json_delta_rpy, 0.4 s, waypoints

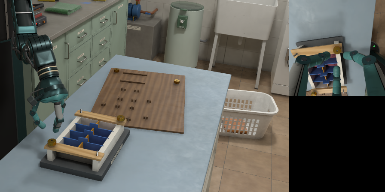R 583 -263 148, 0 -1 -100, -97 26 0, 36, tips 0 -26 152, 23 13 152, -23 13 152. Base. Camera 1449 -982 800, -53 73 -44, 79 61 8

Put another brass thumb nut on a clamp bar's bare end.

{"arm": {"position": {"x": 0.2, "y": -0.5, "z": 17.2}, "thumb": {"thumb_x": 0.0, "thumb_y": 0.5, "thumb_z": 0.0}, "index": {"index_x": -0.2, "index_y": -0.2, "index_z": 0.1}, "middle": {"middle_x": 0.0, "middle_y": -0.1, "middle_z": 0.4}}}
